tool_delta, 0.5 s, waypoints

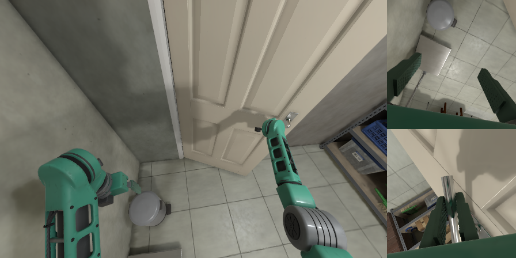R 495 667 494, 53 68 51, -25 -44 86, 17. L -253 522 95, 0 100 0, 95 0 31, 104. Base. Camera 1628, 0 80 59, 100 0 0

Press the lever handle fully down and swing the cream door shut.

R491444487502500492483 L498501501 B523475519
